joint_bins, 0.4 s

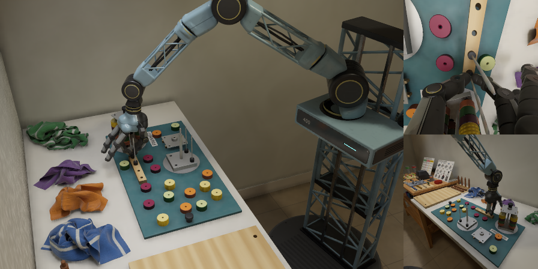R joints 43 53 7 84 -3 37 -30, 696 -482 70, 12 -1 -99, 99 -12 12, 0, tips 0 -12 176, 30 108 170, 0 11 178, -30 106 171. Torso joints 571. Camera 1274 897 1104, -46 -70 -55, -83 55 0

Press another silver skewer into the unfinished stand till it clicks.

129 108 129 129 130 146 128 1 128 128 128 128 123 131 128 128 128 128 124 130 128
